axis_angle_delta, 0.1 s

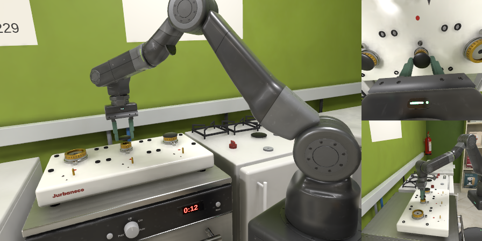R 652 224 975, 0 0 -100, 26 97 0, 45. Base. Camera -159 528 1215, 80 -56 -23, -58 -81 -7

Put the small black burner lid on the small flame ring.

position: 0.0 -0.2 0.0; gripper: 3.5
base: 0.0 0.0 0.0
